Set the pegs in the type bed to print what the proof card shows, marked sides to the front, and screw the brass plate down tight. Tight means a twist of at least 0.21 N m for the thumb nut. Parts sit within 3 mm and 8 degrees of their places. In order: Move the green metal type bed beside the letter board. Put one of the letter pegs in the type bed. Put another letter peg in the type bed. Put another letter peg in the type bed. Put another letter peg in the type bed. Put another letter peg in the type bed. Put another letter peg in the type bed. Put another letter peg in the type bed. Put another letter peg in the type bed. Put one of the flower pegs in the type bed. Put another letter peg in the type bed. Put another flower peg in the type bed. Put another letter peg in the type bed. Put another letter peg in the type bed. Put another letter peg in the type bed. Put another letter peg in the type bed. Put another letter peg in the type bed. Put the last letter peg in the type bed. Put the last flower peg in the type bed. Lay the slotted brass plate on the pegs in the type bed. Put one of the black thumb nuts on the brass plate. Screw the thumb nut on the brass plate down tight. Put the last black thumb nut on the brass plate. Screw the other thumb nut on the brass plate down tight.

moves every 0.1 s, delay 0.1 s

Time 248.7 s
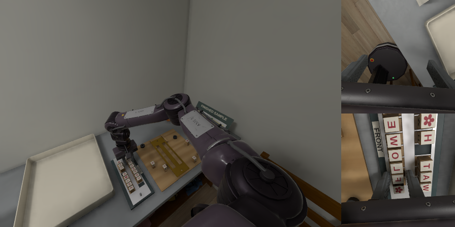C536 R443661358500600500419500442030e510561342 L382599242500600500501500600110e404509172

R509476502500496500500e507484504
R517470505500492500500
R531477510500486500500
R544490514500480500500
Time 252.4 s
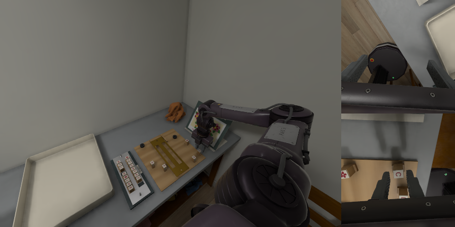C536 R545659374500600500568500427030e588561322 L382598243500600500501500600110e404508172

R500508498
R500504498
R500501499
hold
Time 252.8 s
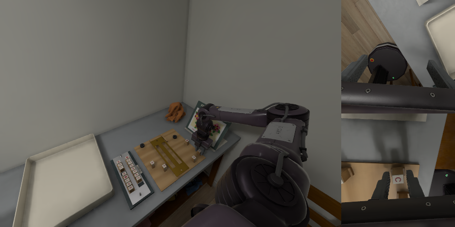C536 R545662374500600500568500427030e588561323 L382598242500600500501500600110e404508172

hold
R500499498500500500470
hold
hold
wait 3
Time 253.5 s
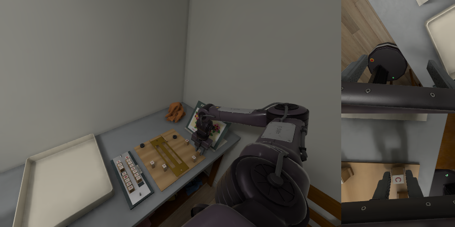C536 R545662374500600500568500427020e588561323 L382598243500600500501500600110e404508172

hold
hold
R500492499
R500483499
R499469499
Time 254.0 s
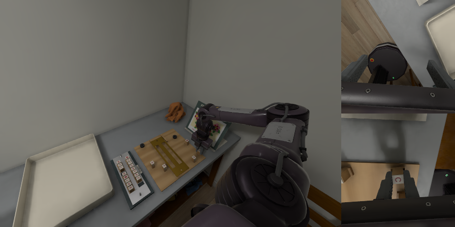C536 R545660374500600500568500427019e589561322 L382598242500600500501500600110e404508172

R495459499500498500500
R485463499500494500500
R472476499500489500500
R457488500500484499500
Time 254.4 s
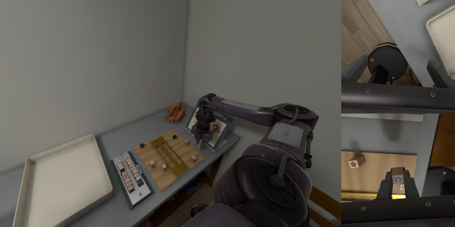C535 R540645374500600500572500431019e588561323 L382598243500600500501500600110e403508172

R447496499500480499500
R441499495500478500500
R440499492500477501500
R441498490500477501500
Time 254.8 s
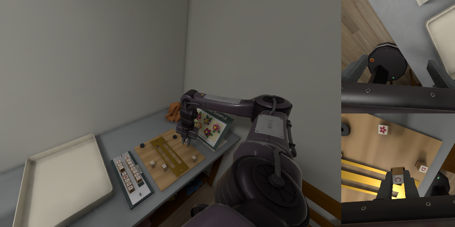C536 R517644373501600500590499456019e573558335 L382598242500600500501500600110e404508172

R441498487500478500500e455491522
R440499484500478500500e452491520
R440499482501477501500e450489515
R441500478500477500500e446487512
